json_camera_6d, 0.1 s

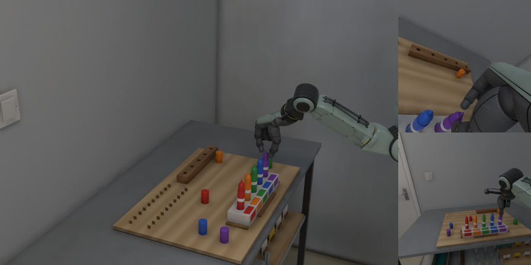R 225 59 1774, -3 89 45, -58 -38 72, 14, tips 21 32 148, 20 78 150, 8 53 77, -14 51 69. Base. Camera 899, 0 -92 -39
{"arm": {"position": [0.225, 0.059, 1.774], "rotation": [-0.817, 0.238, -0.526, -0.576, -0.384, 0.721], "gripper": 0.014, "thumb": [0.021, 0.032, 0.148], "index": [0.020, 0.078, 0.150], "middle": [0.008, 0.053, 0.077], "ring": [-0.014, 0.051, 0.069]}, "base": [0.000, 0.000, 0.000]}

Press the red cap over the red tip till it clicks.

{"arm": {"position": [0.218, 0.032, 1.759], "rotation": [-0.809, 0.239, -0.537, -0.587, -0.378, 0.716], "gripper": 0.024, "thumb": [0.020, 0.027, 0.148], "index": [0.019, 0.085, 0.150], "middle": [0.008, 0.053, 0.086], "ring": [-0.014, 0.048, 0.077]}, "base": [0.000, 0.000, 0.000]}
